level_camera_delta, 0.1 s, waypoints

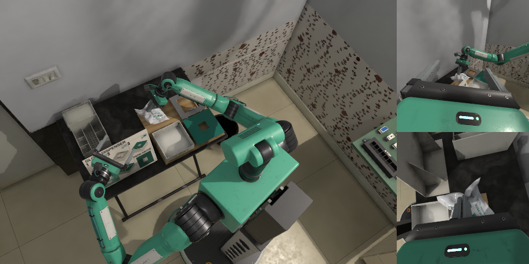R -164 1470 854, -49 81 -31, -51 2 86, 2. L -241 1201 527, 36 7 93, 90 22 -37, 110. Base. Camera 2383, 6 89 44, 100 -6 0

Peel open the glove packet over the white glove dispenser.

R500500500500500501501 L500500501500500500500 B455386498
